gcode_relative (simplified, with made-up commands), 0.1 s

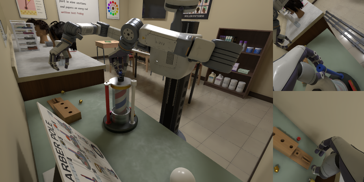R 621 -381 222, 0 0 -100, 100 0 0, 34, tips 15 22 124, 24 71 125, 6 71 125, -10 40 66, -21 39 60. L 480 -36 249, -1 0 -100, 19 98 0, 17, tips 15 -31 124, 24 -63 126, 6 -63 125, -10 -42 57, -22 -41 51. Base. Camera 932 446 470, -69 -58 -44, -66 75 5

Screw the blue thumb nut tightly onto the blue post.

T2 G91 G1 X-0.4 Y-0.5 Z-0.2 A-0.1 B0.1 C-11.6 S2.5
